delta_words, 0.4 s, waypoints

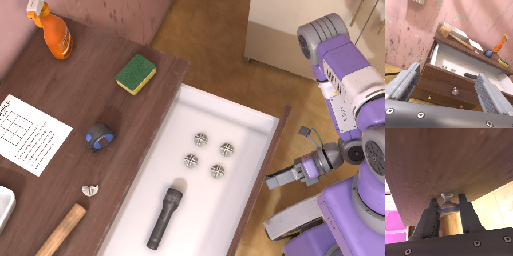R 159 1183 336, -89 35 -28, 19 87 46, 34. L 121 946 -253, -86 17 48, 42 -27 86, 94. Camera 1230, -4 92 38, 100 4 0

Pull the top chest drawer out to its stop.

R right 38 near 17 tipaway 0 close 34 L right 0
